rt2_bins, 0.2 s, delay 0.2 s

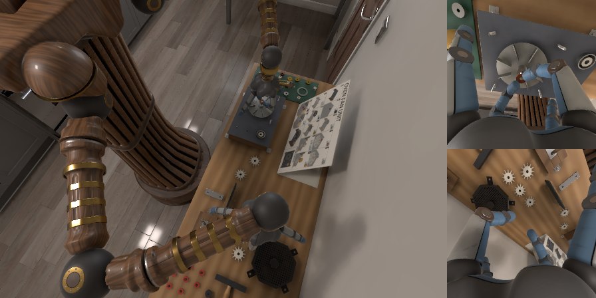R 632 -436 1136, 0 0 -100, 10 99 0, 44, tips 0 -32 179, 146 0 157, 0 32 179, -146 0 157. L 577 161 989, 1 0 -100, 72 -69 1, 15, tips 0 17 163, 121 0 175, 0 -18 163, -124 0 174. Base. Camera 558 -538 1938, -11 39 -91, 98 22 -2

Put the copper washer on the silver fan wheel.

0 128 128 128 128 128 128 198 128 128 128 128 128 128 128 128 128 128 128 128 128 128 124 128 128 128 255 128 128 128 128 128 128 128 128 128 128 128 128 128 128 128
